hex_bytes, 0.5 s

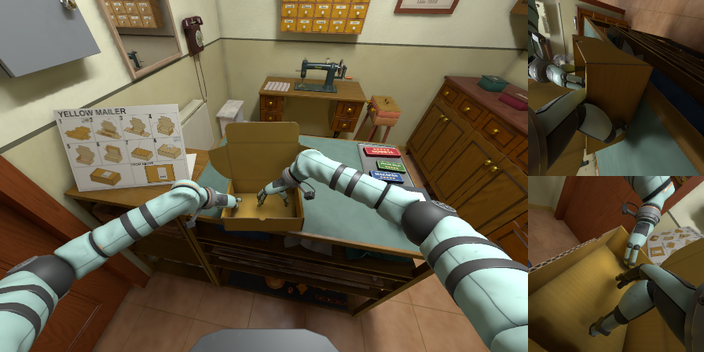R 31 526 401, 0 100 0, -100 0 4, 78, tips 14 -7 104, 18 88 105, 6 78 107. L -122 541 415, -6 80 59, -100 -5 -4, 7, tips 15 -32 101, 19 -50 103, 3 -53 104. Base. Head 0 40. Camera 565, 0 70 71, 100 0 0

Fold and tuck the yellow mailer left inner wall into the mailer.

87858932B7FC8089B60007F67DD7F38008127FA7E88A17ED7E68037CC80B87880CFFF7E27C87F27EA8597E080C8487F0800800800800800
